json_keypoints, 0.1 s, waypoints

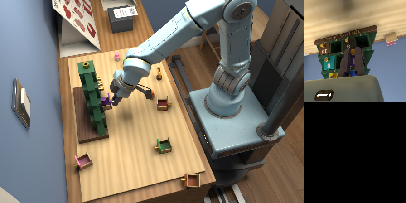R 530 25 922, 46 -1 -89, 3 100 0, 11. Camera 552 618 1678, -16 -59 -79, -97 25 0
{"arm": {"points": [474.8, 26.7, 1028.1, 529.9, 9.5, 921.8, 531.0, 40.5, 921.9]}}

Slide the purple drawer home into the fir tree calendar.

{"arm": {"points": [486.0, 28.5, 1028.0, 540.9, 15.0, 921.7, 541.9, 35.0, 921.6]}}
